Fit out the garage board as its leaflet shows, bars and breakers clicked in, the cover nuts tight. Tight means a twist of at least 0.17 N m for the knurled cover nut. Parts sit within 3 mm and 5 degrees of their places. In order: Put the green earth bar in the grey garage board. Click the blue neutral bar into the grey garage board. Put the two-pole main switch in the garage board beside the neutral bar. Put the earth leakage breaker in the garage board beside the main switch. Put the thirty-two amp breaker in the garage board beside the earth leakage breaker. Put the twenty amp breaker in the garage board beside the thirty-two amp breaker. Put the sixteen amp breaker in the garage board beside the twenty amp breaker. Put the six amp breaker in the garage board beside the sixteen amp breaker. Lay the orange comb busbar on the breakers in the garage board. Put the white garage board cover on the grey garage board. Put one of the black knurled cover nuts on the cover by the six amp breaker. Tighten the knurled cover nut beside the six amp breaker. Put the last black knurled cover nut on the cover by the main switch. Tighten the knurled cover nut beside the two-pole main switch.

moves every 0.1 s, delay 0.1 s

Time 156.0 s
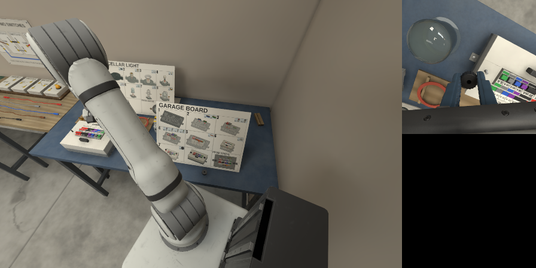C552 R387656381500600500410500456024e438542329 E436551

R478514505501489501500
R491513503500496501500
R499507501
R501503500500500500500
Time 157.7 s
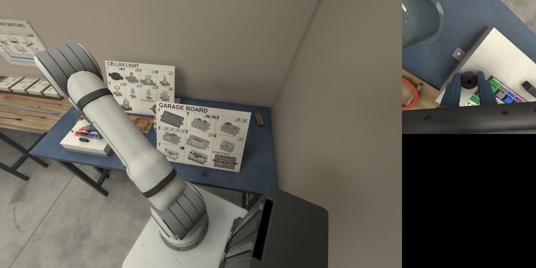C552 R380672382500600500415500447024e430552334 E436551

hold
R500501500500525500505
R500501500500549500500
R500501500500558500500
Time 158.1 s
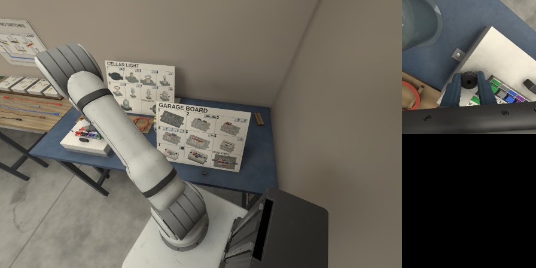C552 R380672382500600500409501460023e430552334 E436551

R500501500500560500500
R501501500500560500500
R501501500500560500500
R501501500500560500500
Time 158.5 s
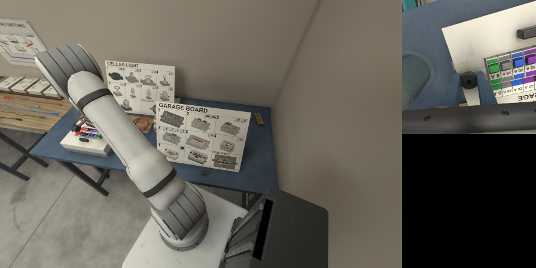C552 R380672382501600500411500545024e430552334 E436551

R501501500500560500500
R501501500500560500500
R501501500500560500500
R501501500500560500500
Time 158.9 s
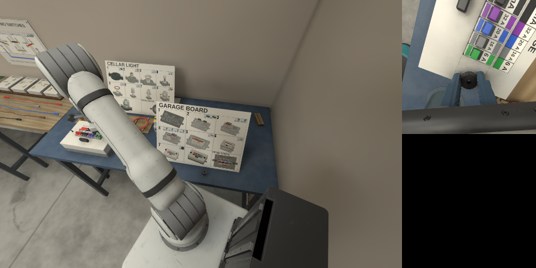C552 R380672382500600500479500598024e430552334 E436551

R501501500500560500500
R501501500500559500500
R501501499500559500500
R501501499500560499500
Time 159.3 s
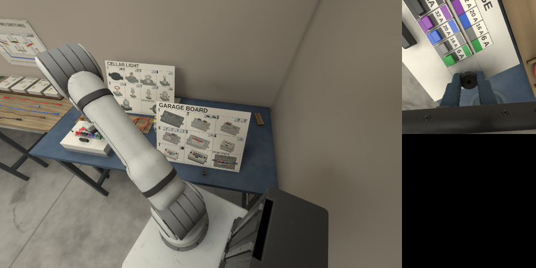C552 R380672382500600500571500570024e430552334 E436551

R501501499500560499500
R501501499500560500500
R501501499500560500500
R501501499500560500500
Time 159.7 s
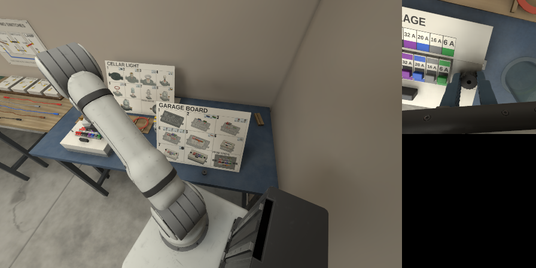C552 R380672382500600500599500488024e430552334 E436551

R501501499500560500500
R501501499500559500500
R500501499500559500500
R500501499500560500500
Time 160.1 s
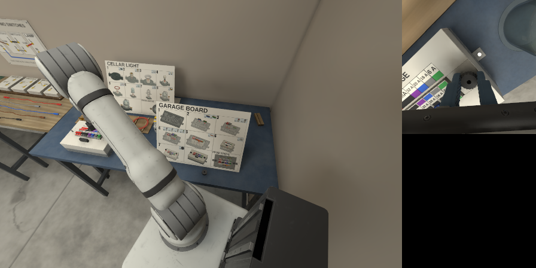C552 R380672382500600500562500422024e430552334 E436551

R500501499500560500500
R500501499500560500500
R500501499500555500510
R500501500500534500508
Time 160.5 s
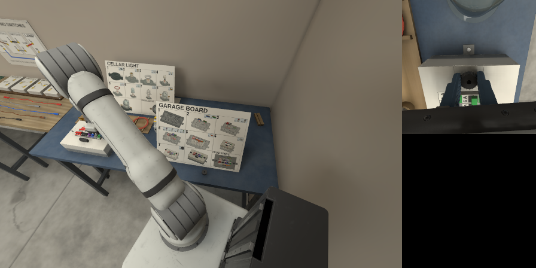C552 R380672382500600500468500405024e430552334 E436551

R500500500500513500500
hold
R500500500500496500500
R501499500500475500500
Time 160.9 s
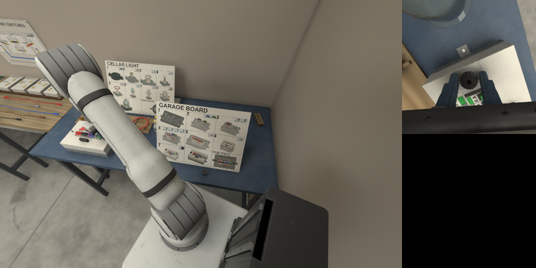C552 R380672382500600500449500414032e430552334 E436551

R500499500500453500500
R500499500500443500500
R500500499500441500500
R500500500499441500500
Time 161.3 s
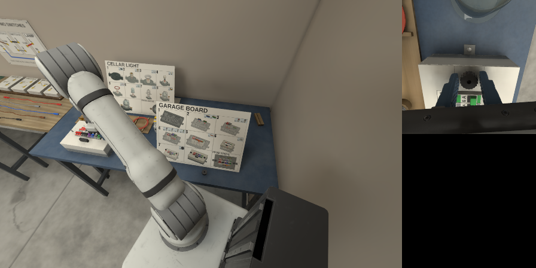C552 R380672382500600500505500400032e430552334 E436551

R500500500499441500500
R501500500500441500500
R500499500500441500500
R500499500500441500500
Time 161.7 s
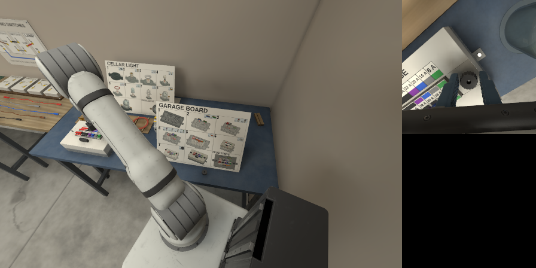C552 R380672382501600500587499451032e430552334 E436551

R500500500500440500500
R500500500500440500500
R500500500500441500500
R500500500500441500500
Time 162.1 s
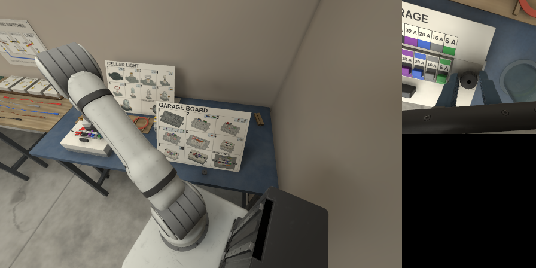C552 R380672382501600500593499538032e430552334 E436551

R501500500499441500500
R501499500499441500500
R500500500500441500500
R500500500500441500500
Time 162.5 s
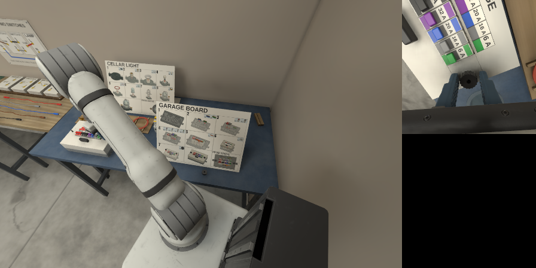C552 R380672382501600499539500592032e430552335 E436551

R500500499500441500500
R500500500500441501500
R500499500500441501500
R500499500500441500500
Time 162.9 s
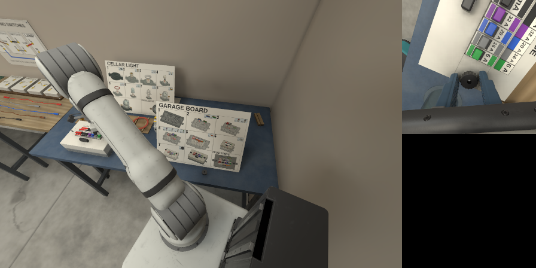C552 R380672382500600500453501588032e430552334 E436551

R500500500500441500500
R500500500500441500500
R501500500500441500500
R500500500500441500500
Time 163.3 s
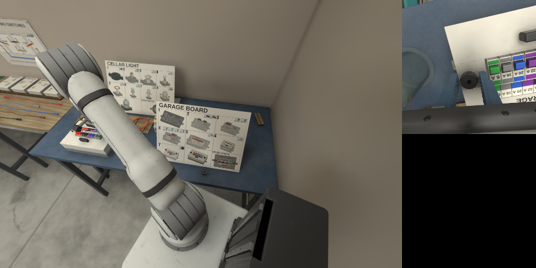C552 R380672382501600500400501508032e430552334 E436551

R500500500500445500487
R500500500500466500500
R500499500500488500500
hold
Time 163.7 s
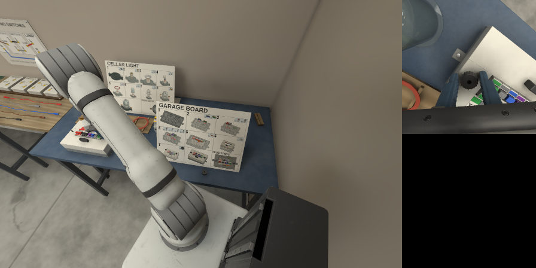C552 R380672382501600500415501447024e430552334 E436551

hold
hold
hold
hold
R501499500500525500500
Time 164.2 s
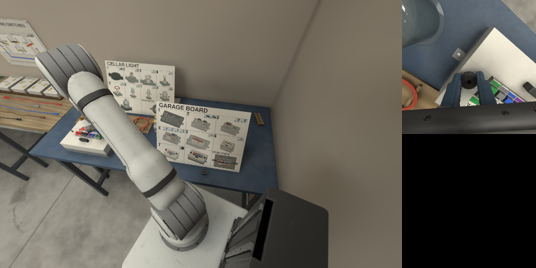C552 R380672382501600500415501447022e430552334 E436551

R501500500500550500500
R501500500500558500500
R501499500500558500500
R501500500500559500500
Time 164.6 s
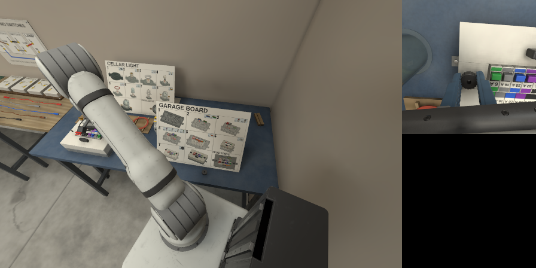C552 R380672382500600499403501524022e430552335 E436551

R501500500500560500500
R501500500500559499500
R501500500500559499500
R501500500500559499500
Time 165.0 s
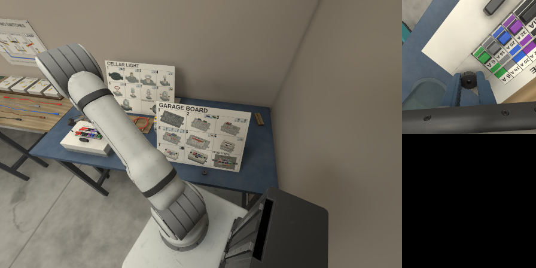C552 R380672382500600500458501591022e430552335 E436551

R501500500500559499500
R501500500500559499500
R501500500500559499500
R501500500500559499500
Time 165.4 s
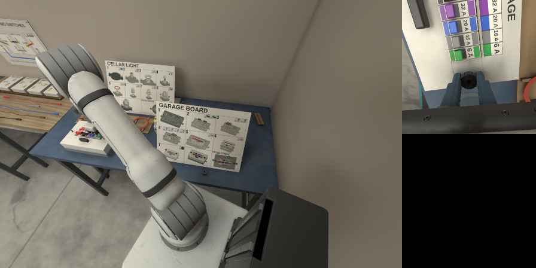C552 R380672382500600500545500590022e430552335 E436551

R501500500500559500500
R501500500500559500500
R501500500500559499500
R501500499500560499500
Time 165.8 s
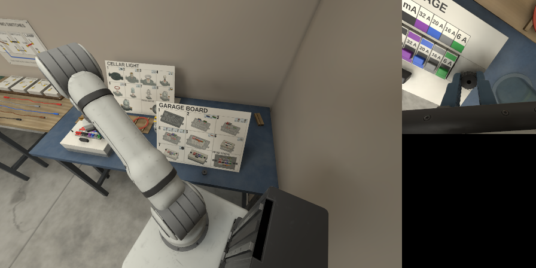C552 R380672382500600500598500522022e430552335 E436551

R501499499500560499500
R501500499500559499500
R501500499500559500500
R501500499500559500500
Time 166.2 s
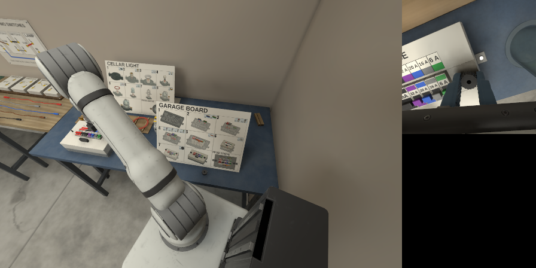C552 R380672382500600500584500446022e430552334 E436551

R501500500500559499500
R500500500500559500500
R500499500500559500500
R500499500500559500500
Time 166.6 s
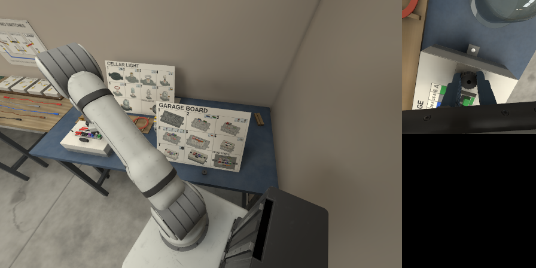C552 R380672382500600500511500401022e430552335 E436551

R500500500500555500510
R500499500500535500500
hold
hold
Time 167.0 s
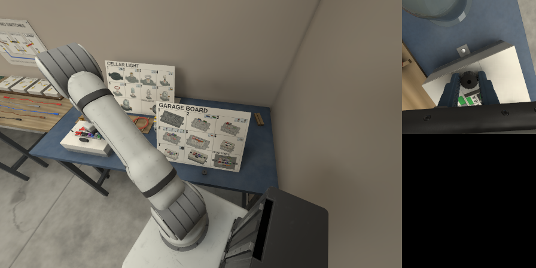C552 R380672382500600500449500414032e430552334 E436551

R501500499500496500500
R501500499500475500500
R500500500500453500500
R500500500500443500500
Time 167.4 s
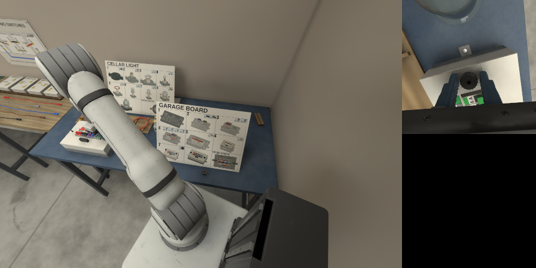C552 R380672382500600500473500404032e430552334 E436551

R500500500500441500500
R500500500500441500500
R500500500500441500500
R500500500499441500500
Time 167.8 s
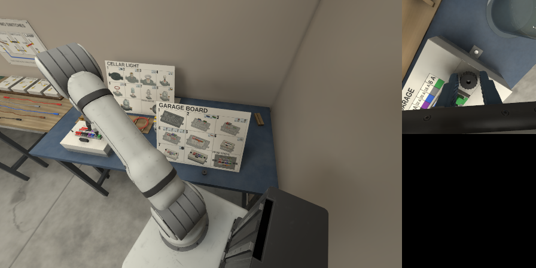C552 R380672382501600500566500425032e430552334 E436551

R500499500499441500500
R500499500500441500500
R500500500500441500500
R500500500500441500500
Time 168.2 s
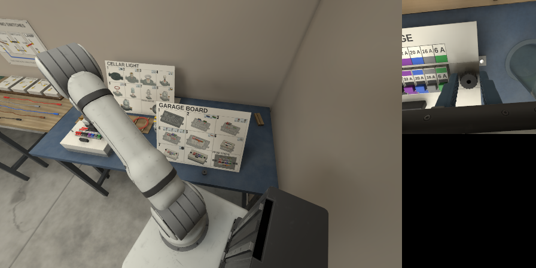C552 R380672382501600500600499504032e430552335 E436551

R500500500500441500500
R501500500500441500500
R501500500500441500500
R500499500500441500500
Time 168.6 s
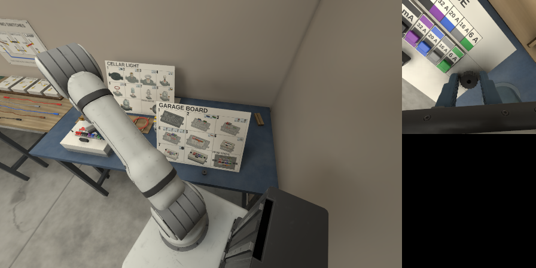C552 R380672382501600500568500573032e430552334 E436551

R500499500500440500500
R500500500500440500500
R500500500499441500500
R500500500499441500500
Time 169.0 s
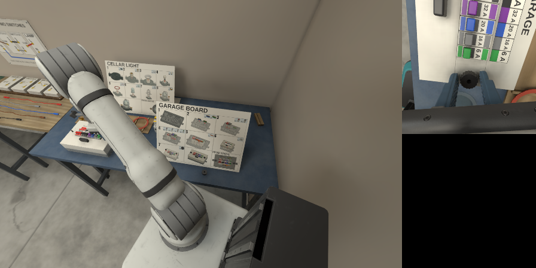C552 R380672382501600500474501597032e430552335 E436551

R500500500500441500500
R500500500500441500500
R500499499500441500500
R500500500500441501500
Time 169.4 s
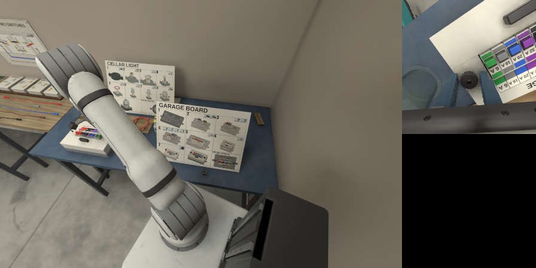C552 R380672382501600499408501540032e430552334 E436551

R500500500500441501500
R501500500500441500500
R500499500500445500487
R500499500500466500500
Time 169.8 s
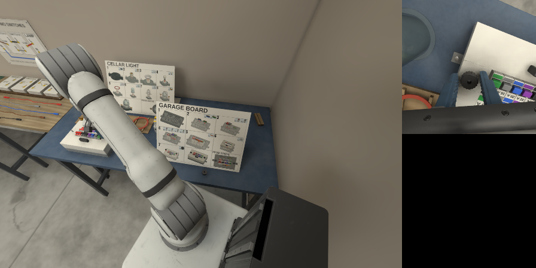C552 R380672382501600500410501456032e430552335 E436551

R500500500500488500500
hold
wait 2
R501500500500500500495
hold
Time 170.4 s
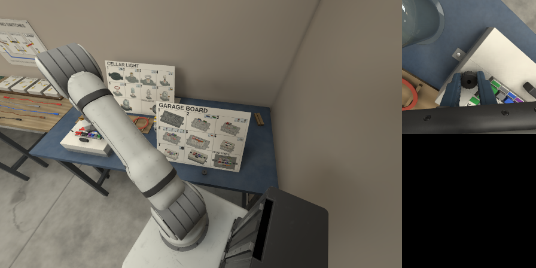C552 R380672382501600500416501446024e430552334 E436551

hold
R501500500500525500500
R501500500500550500500
R501500500500559500500
R501500500500559500500
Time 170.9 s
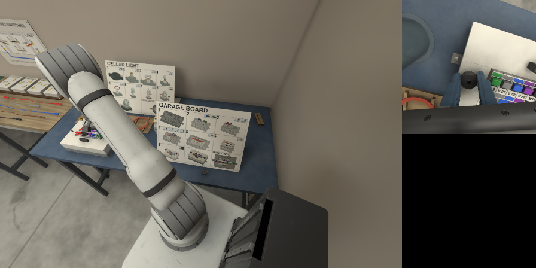C552 R380672382501600500400501502024e430552335 E436551

R501500500500559500500
R501500500500559500500
R501500500500560500500
R501500500500560500500
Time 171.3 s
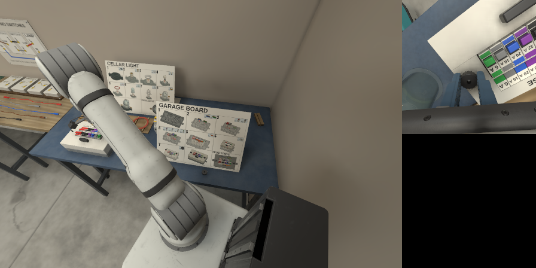C552 R380672382500600500430501572024e430552335 E436551

R501500500500559499500
R501500500500559499500
R501500500500559500500
R501500500500559500500
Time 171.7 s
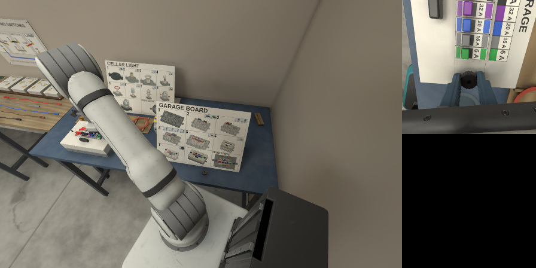C552 R380672382500600500524500597024e430552335 E436551

R501500500500559499500
R501500500500559499500
R501500500500559500500
R501500500500560500500
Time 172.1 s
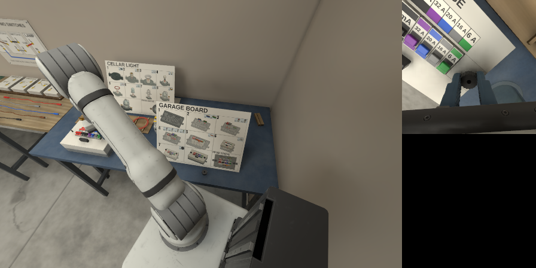C552 R380672382500600500590500543024e430552335 E436551

R501500500500560500500
R501500500500559499500
R501500500500559499500
R501500500500559500500
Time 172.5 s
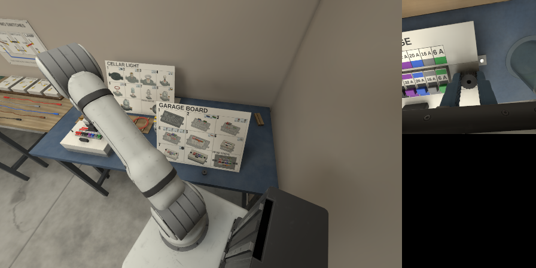C552 R380672382500600499594499466024e430552335 E436551

R501500500500559500500
R501500500500559499500
R501500500500559499500
R501500500500559499500
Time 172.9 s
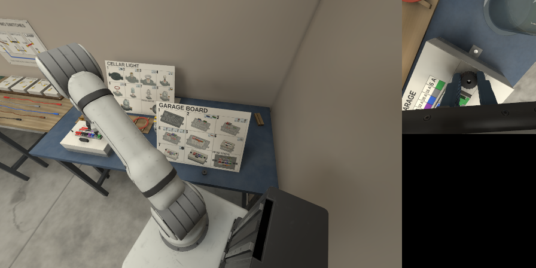C552 R380672382500600500522500402024e430552335 E436551

R500500500500559500500
R500500500500555500510
R500500500500534500508
R501500500500512500500
